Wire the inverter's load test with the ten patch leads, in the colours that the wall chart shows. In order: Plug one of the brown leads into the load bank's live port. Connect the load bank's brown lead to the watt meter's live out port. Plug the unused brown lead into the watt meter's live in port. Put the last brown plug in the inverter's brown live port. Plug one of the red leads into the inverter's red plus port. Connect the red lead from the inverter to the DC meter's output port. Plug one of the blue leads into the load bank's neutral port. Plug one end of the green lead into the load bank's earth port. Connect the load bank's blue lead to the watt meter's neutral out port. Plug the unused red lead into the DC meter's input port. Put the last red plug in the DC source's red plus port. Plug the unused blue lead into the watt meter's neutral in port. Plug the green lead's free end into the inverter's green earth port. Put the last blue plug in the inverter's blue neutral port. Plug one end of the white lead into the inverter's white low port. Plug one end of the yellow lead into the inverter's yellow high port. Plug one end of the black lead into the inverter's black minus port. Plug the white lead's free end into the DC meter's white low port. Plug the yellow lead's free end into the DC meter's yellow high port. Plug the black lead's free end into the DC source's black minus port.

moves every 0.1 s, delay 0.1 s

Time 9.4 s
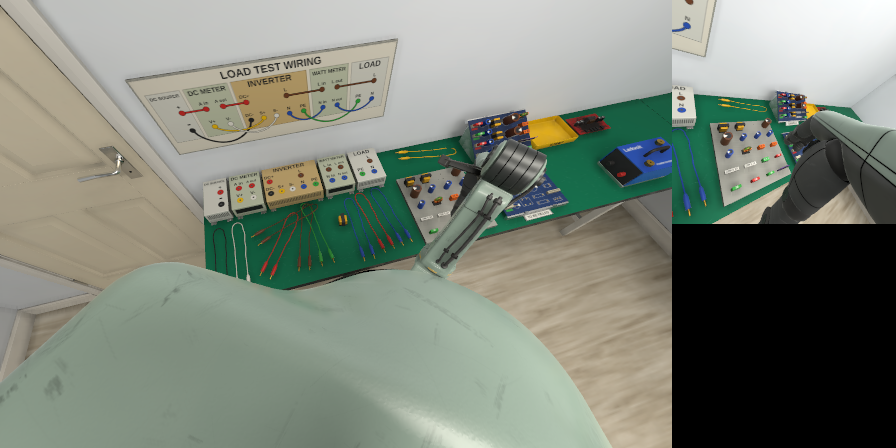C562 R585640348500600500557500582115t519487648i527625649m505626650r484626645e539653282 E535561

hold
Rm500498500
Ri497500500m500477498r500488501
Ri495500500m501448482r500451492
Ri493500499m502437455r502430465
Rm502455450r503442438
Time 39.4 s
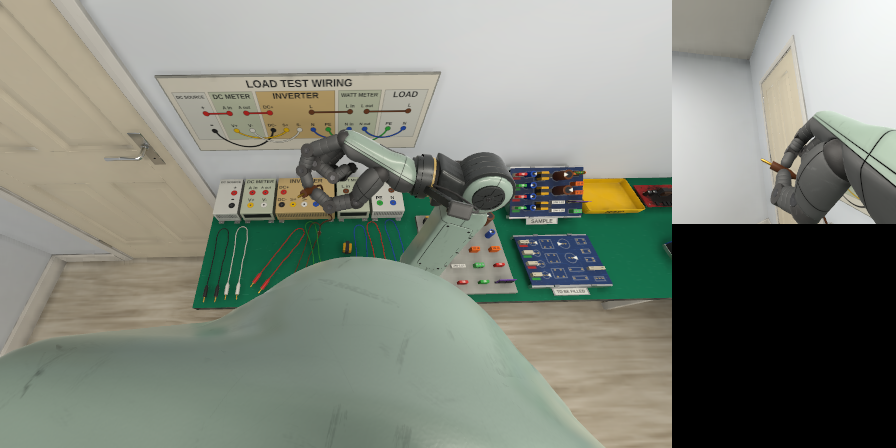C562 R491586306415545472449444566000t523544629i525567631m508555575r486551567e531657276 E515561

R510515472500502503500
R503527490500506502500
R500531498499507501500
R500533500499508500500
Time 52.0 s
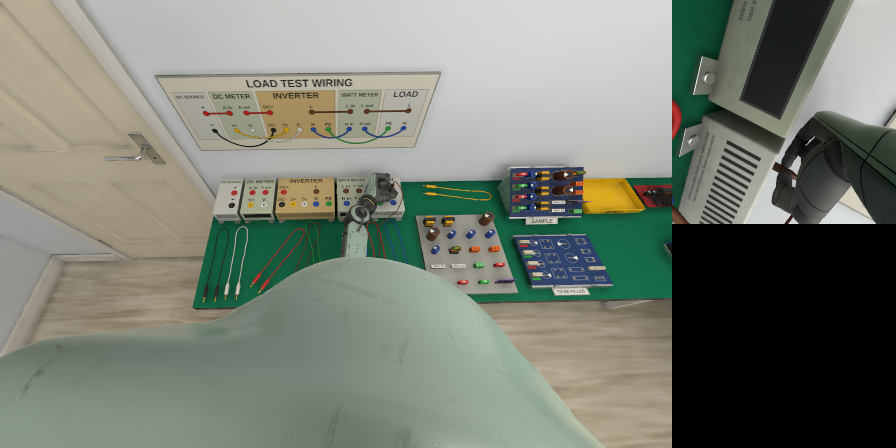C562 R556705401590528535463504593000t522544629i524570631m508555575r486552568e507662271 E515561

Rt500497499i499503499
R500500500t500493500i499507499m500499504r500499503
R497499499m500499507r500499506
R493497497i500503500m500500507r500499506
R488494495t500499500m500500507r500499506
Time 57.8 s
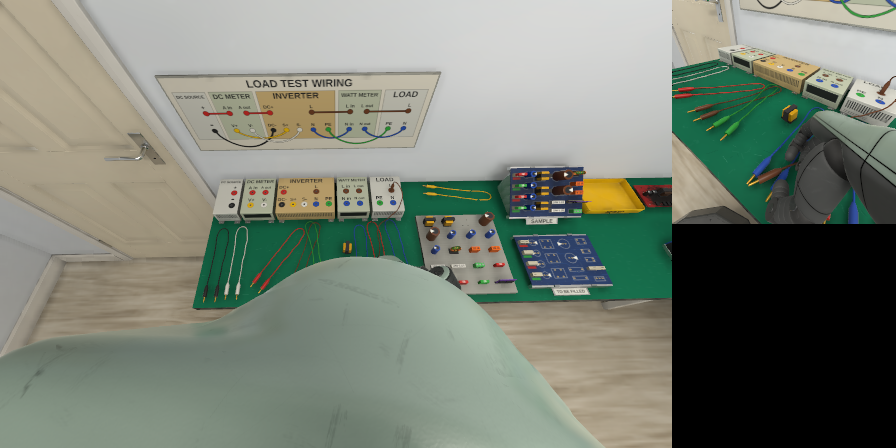C562 R527717310460589476468511594018t522530629i523583630m508552590r486548580e498665241 E515561

R494515498
R498512499500499500500
R499508500
R499505500501500500500t500502500i500498500
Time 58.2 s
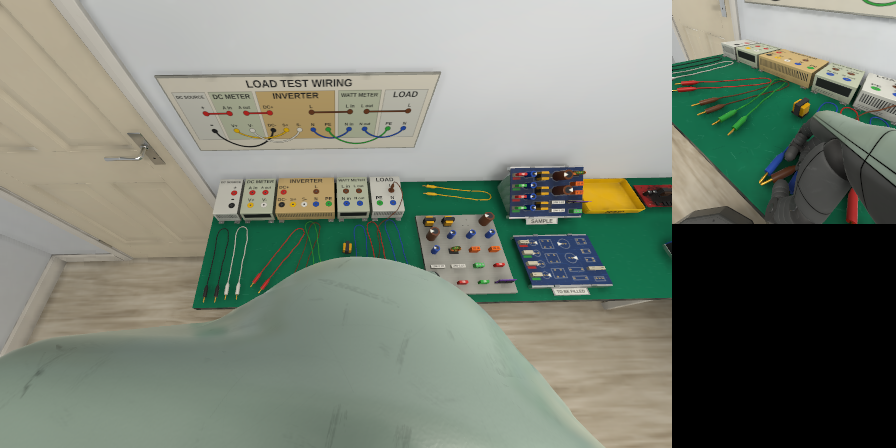C562 R525723309460588476467511594018t522530629i523583630m508552590r486548580e497665240 E515561

R498503501502500501500i500498499m500500499
R497502501504500501500t501507498i501493498m500500497r500501498
R496502501505500501500t501515495i502487495m500499496r500500496
R496501502505500501500t501515495i502487495m500500496
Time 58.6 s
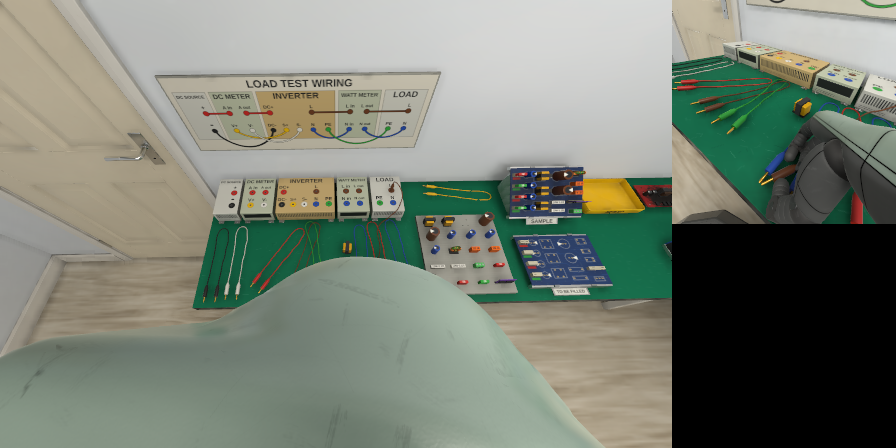C562 R523724310459589481467505594006t523537627i524575628m508552587r486549577e495665239 E515561

R497501502504500502500t501509497i501493498m500500496r500500497
R498501502503500502500t501505499i501495499m500500496r500500497
R499500502t501505499i501493498m500500496r500500497
R499500502i501493498m500500496r500501497
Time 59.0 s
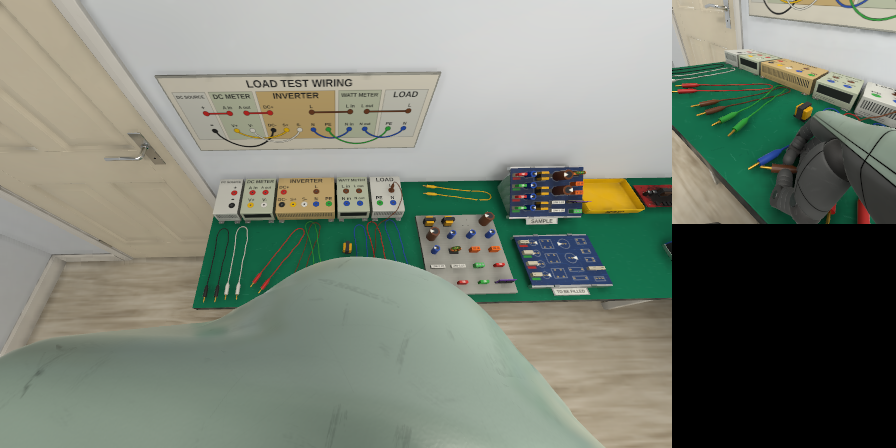C562 R522725311457589485467500594000t523544625i525571628m508552582r486548574e495665239 E515561

Rt500505499i501494499m500500496r500501497
R499501501t500504500i501496500r500501497
Rm500501498r500501497
Rt499502500i500498500m500501498
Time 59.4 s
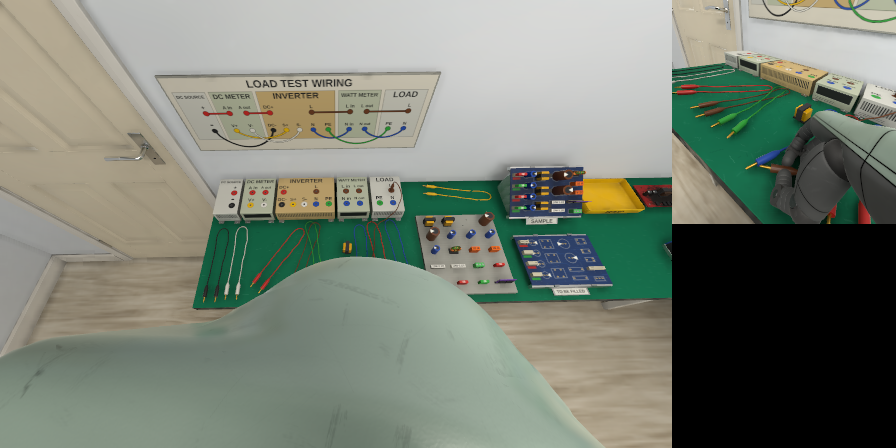C562 R522724311457589485467500594000t523543627i525569629m508552578r486549570e495665239 E515561

Rm500502499r500502499
Rm500501500
Rt500501500i500499500m500500501r500500501
Rt500504499i500496499m500499503r500499502
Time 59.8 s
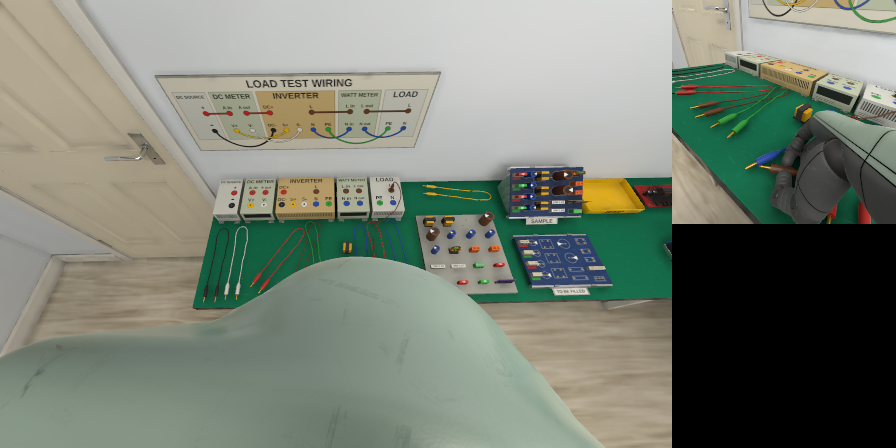C562 R522724311457589485467500594000t523543627i525569629m508554577r486551568e495665239 E515561

Rt501511495i502489495m500499503r500499503
Rt502518491i503483491r500500501
Rt502519490m500500499
Rt502519490i503482490m500501498r500501498
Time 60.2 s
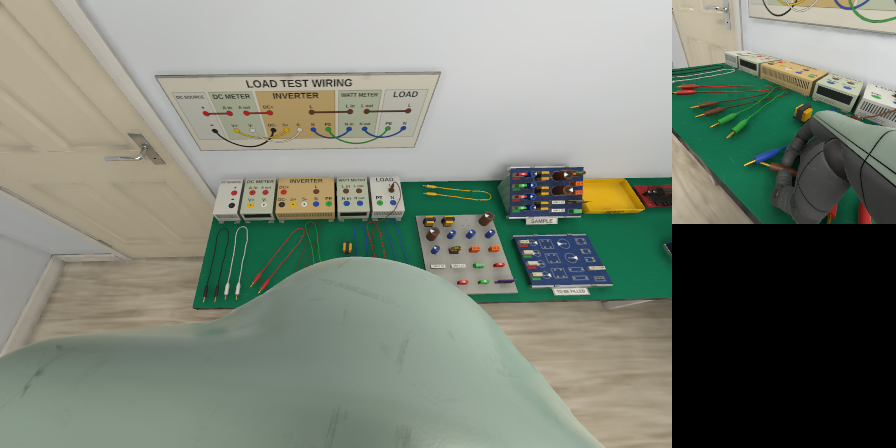C562 R522725311457589485467500594000t523544628i526568630m508553580r486550571e495665239 E515561

Rt502520489i502481489m500501498
Rt503521489i503480488
Rt503521488m500500499r500500499
Ri505479487m500500499
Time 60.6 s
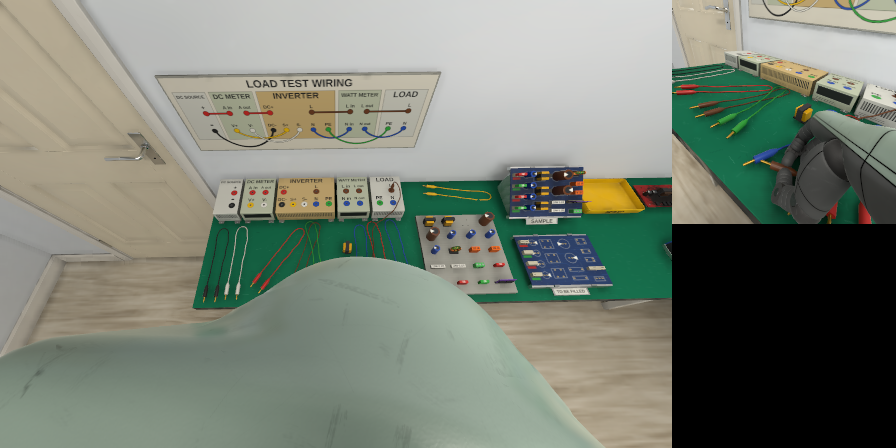C562 R522724311457589485467500594000t523546628i524568630m508554577r486551569e495665239 E515561

Rt503522487i505478486m500500499
hold
R500498500
R500491501
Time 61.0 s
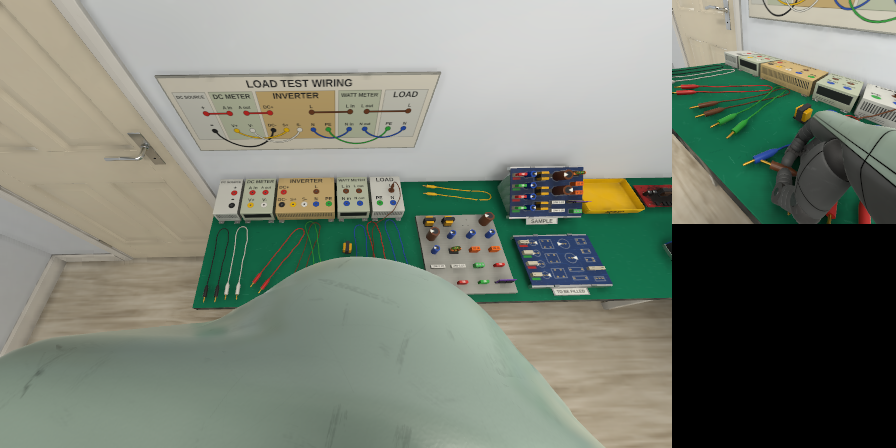C562 R522724311457589485467500594000t523546628i524568631m508554576r486551568e495665239 E515561

R500481504501500498500t503521487i505479486m500500499r500501499
R500472508502500495500t502517490i504482489m500501498r500501498
R499466512504499493500t501513493i503486492m500501497r500501498
R499460517506499489500t501510495i502489494m500501499
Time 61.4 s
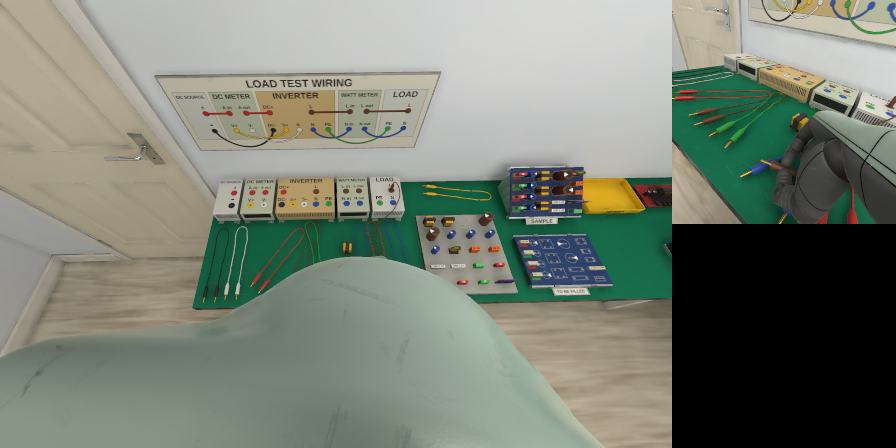C562 R522715314462592487467500594000t523546628i524568631m508554575r486552567e494664237 E515561

R499457519507499486500t501511494i502488493
R498457520507498485500t501514493i502486492m500499501r500500501
R498458521508498485500t502516491i503484491m500499501
R499459521508499484500t502518489i504482489
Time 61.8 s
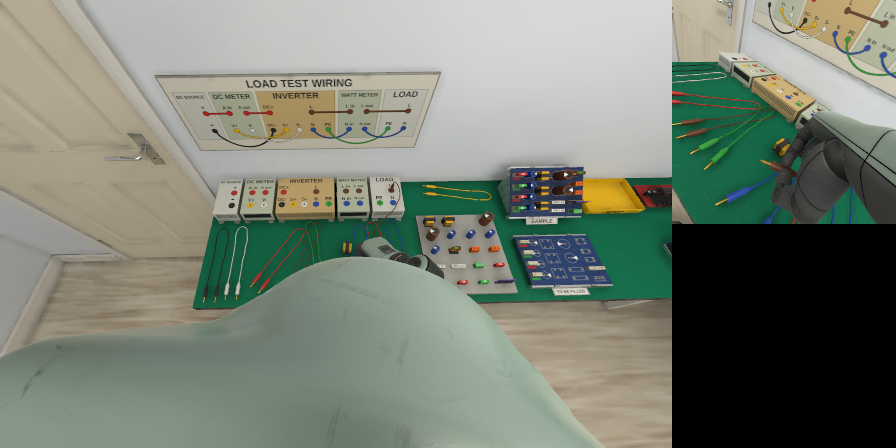C562 R523696323484599496464498593000t523546629i524568631m508554575r486552567e495664235 E515561

R499459521507499484500t503520488i504480487
R499459521508498485500t503522486i503478485
R499460522508498485500
R499461525508499485500
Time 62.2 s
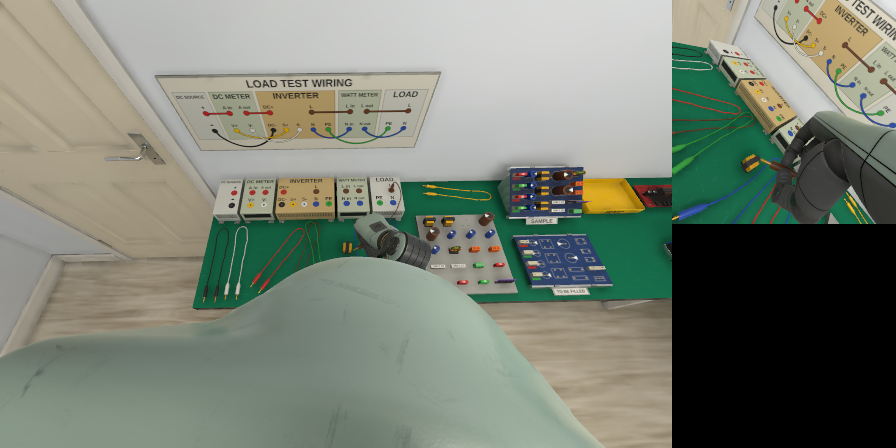C562 R523675334512599509461496592000t523546629i525568631m508554575r486552567e500665238 E515561

R499463528508498485500
R499466530507498485500
R499470533507499484500
R499474537508499484500
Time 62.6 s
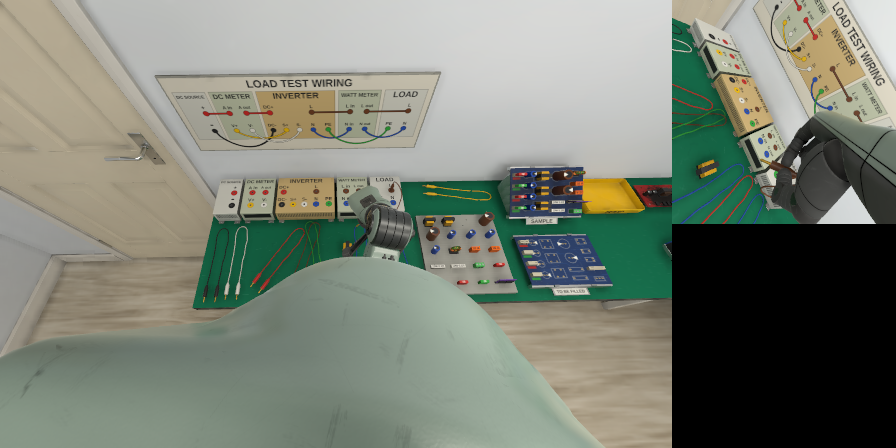C562 R524661346532593519458496591000t523546629i525568631m508554575r486552567e506665251 E515561

R498478539508498485500
R498483541508498484500
R499489543508498484500
R500494545508498484500
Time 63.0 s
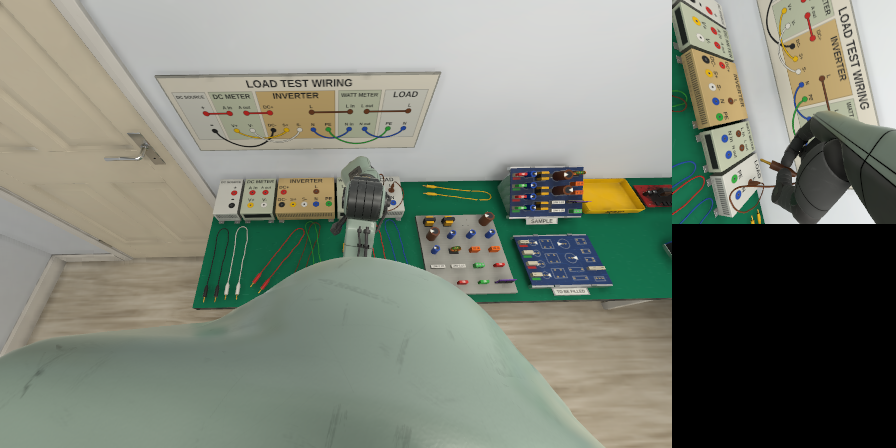C562 R524651365553580530456496589000t523546629i525568631m508554575r486552567e506664263 E515561

R500498545508498484500
R499502545508498484500
R499508545508498484500
R500514544508497484500
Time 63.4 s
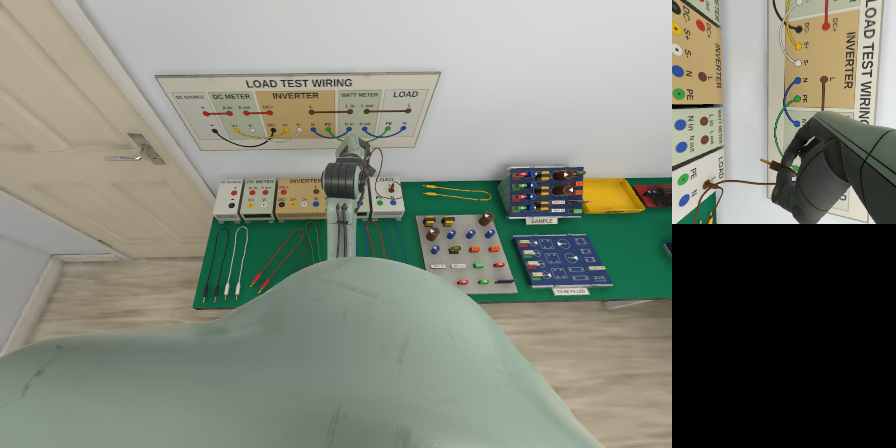C562 R525650388571558540453498588000t523546629i525568631m508554575r486552567e504663270 E515561

R500522539508497484500
R500533530509498485500
R500543518507498487500
R500551505504498491500
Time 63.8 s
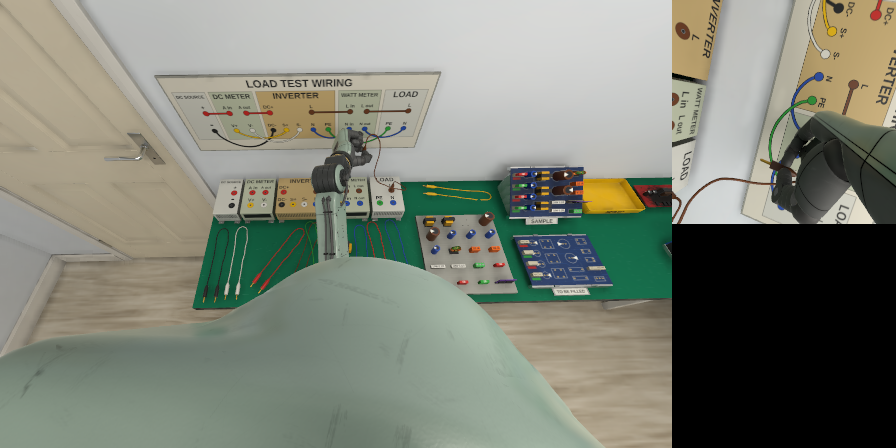C562 R525660402580538546451499587000t523546629i525568631m508554575r486552567e502663268 E515561

R500552496503498495500
R501550493
R502544494
R501534496
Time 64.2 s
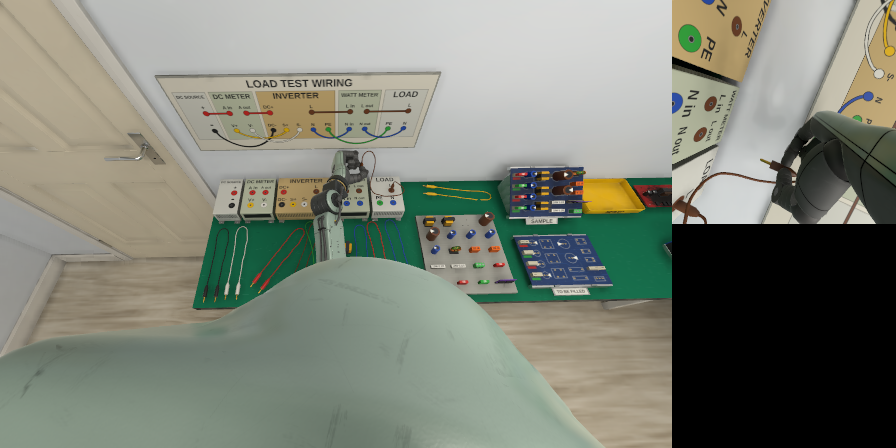C562 R525681401582531549449499586000t523546629i525568631m508554575r486552567e503664262 E515561

R500523498
R500511499
hold
R501500499
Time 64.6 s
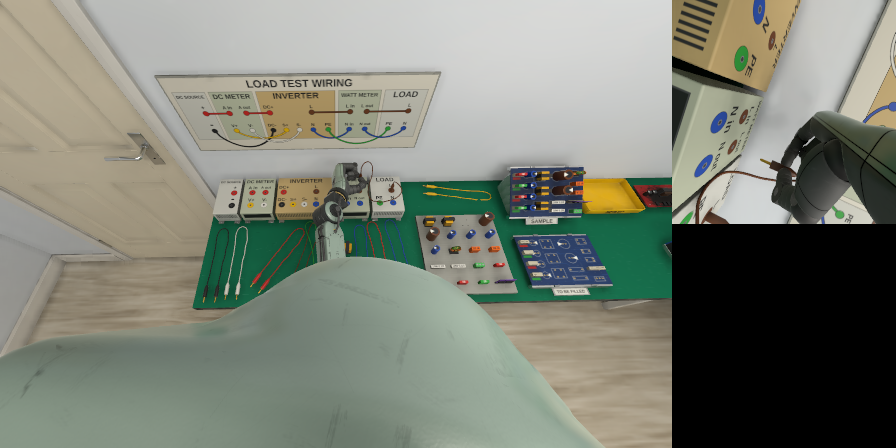C562 R525689400581531549449499586000t523546629i525568631m508554575r486552567e503664262 E515561

hold
hold
hold
hold
R500508501499500501500
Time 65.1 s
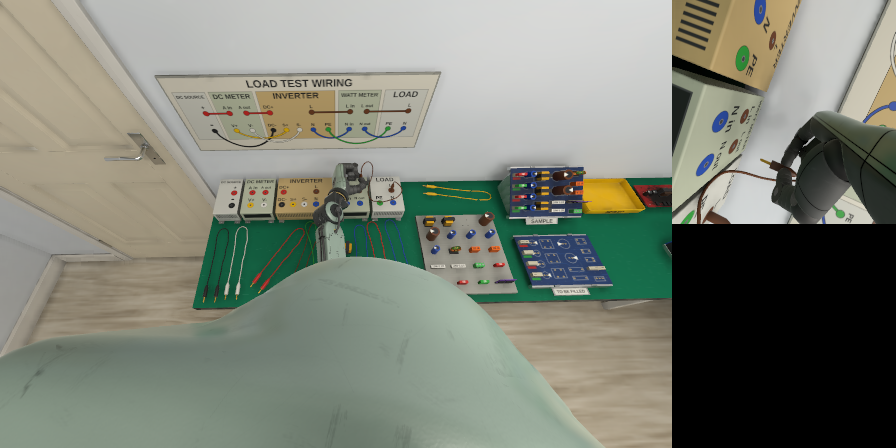C562 R525689400581531549449499586000t523546629i525568631m508554575r486552567e503664261 E515561

R500517501
R500520501499500501500
R500519501498500502500
R500514501
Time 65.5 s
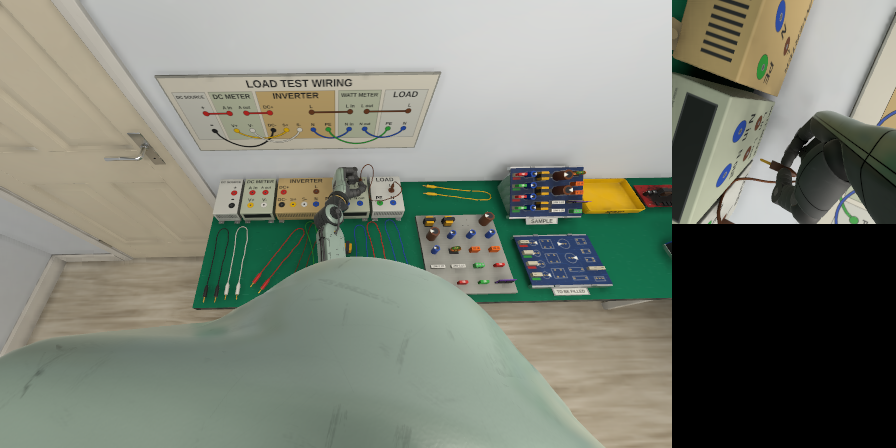C562 R525697401581534548449500586000t523546629i525568631m508554575r486552567e503664263 E515561

R500509500t503521487i504480487
R500506500t503517490i503484490m500501499r500500499
R500505500t502513493i502487493m500501498
R500504500t502510494i502490494m500500499
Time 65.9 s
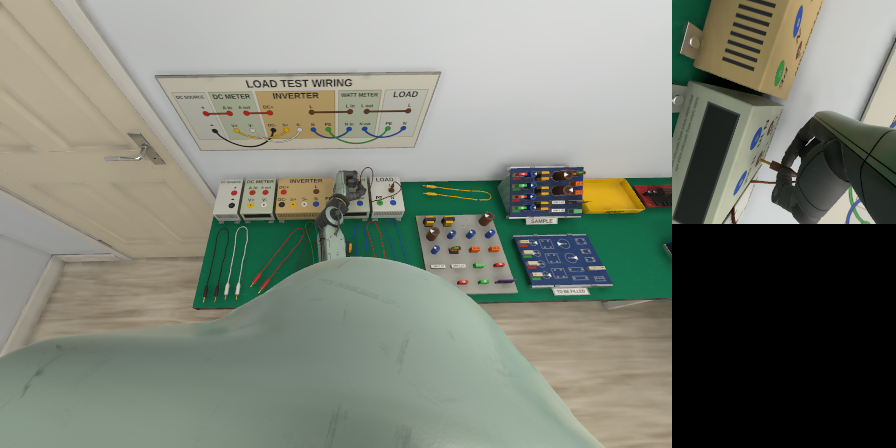C562 R525700401581535548449500586000t523546629i524568631m508555574r486552566e503664263 E515561

R500503500m500500501
R500503500r500500501
R500503500
hold
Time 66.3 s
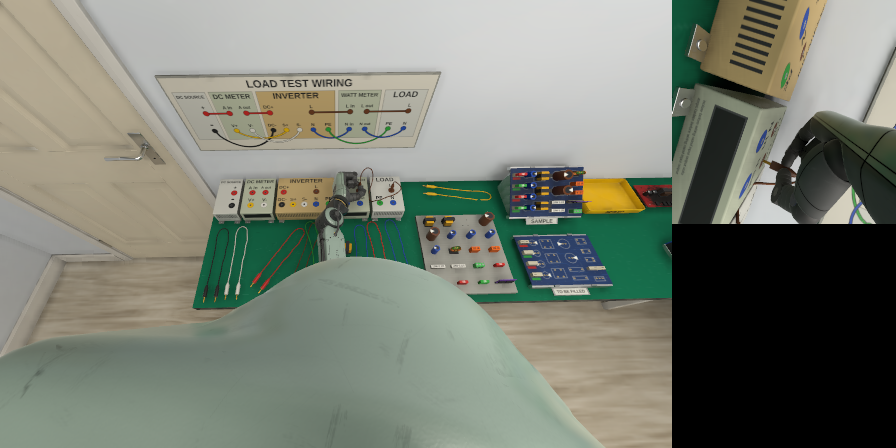C562 R525702401581535548449500586000t523546628i524568631m508555575r486552567e503664264 E515561

Rt501513493i502488493m500499501
Rt502515492i503486492
Rt502517490i503483490
Rt503522487i504479487r500499500
R500502499t504525483i504475482
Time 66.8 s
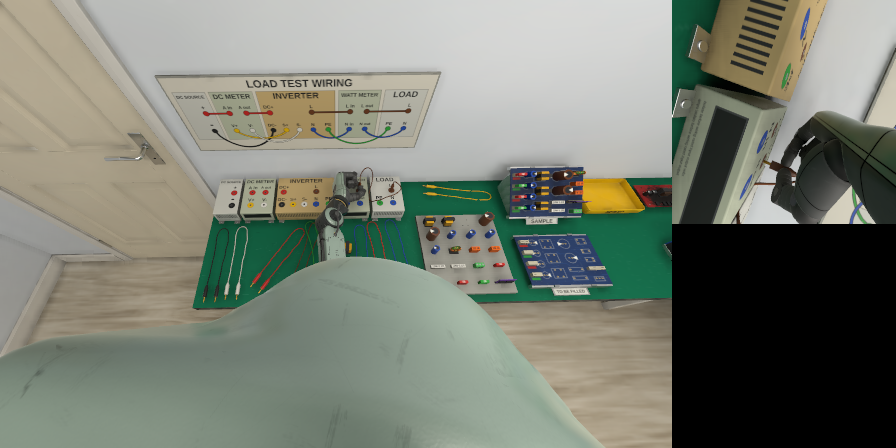C562 R525701401581535548449500586000t523546628i527569632m508554576r486552567e503664264 E515561

R500503498t504525483
R500504498
R501505498
R501507499
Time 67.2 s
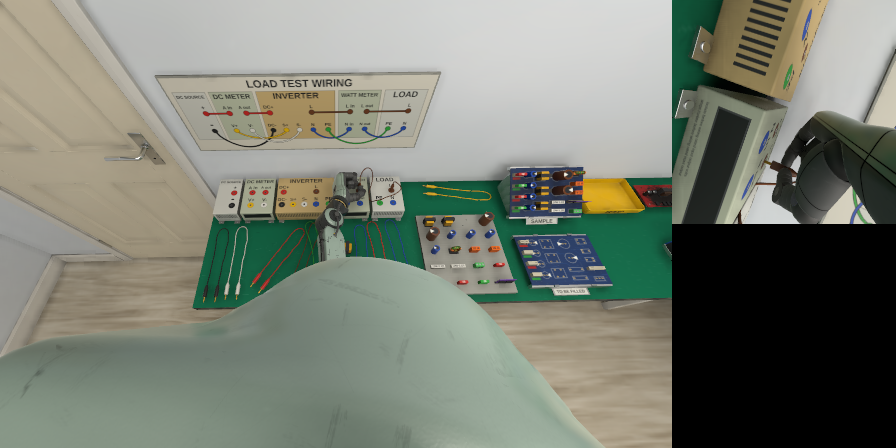C562 R525702401581535548449500586000t522546629i524569631m508554576r486551567e503664264 E515561

R501508499
R501508498
R501510497
R501512497
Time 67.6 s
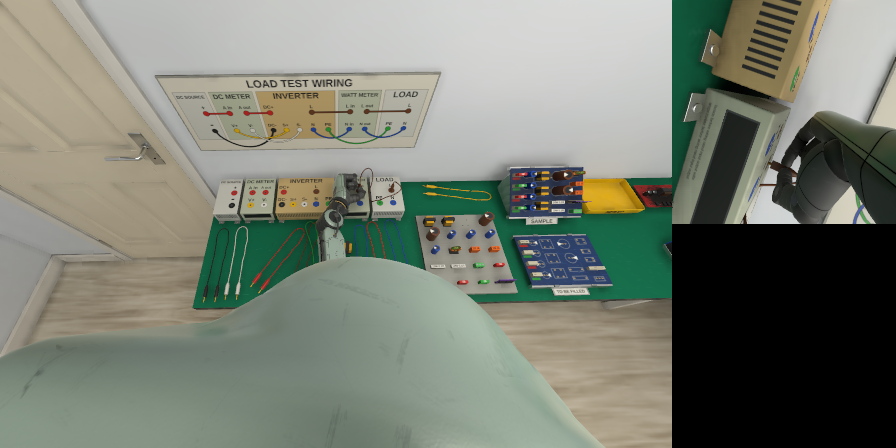C562 R525704401581534548449499586000t522547628i524569631m508554576r486551567e503664264 E515561

R501514497
hold
hold
R501505498499500500500t503519488i504480487
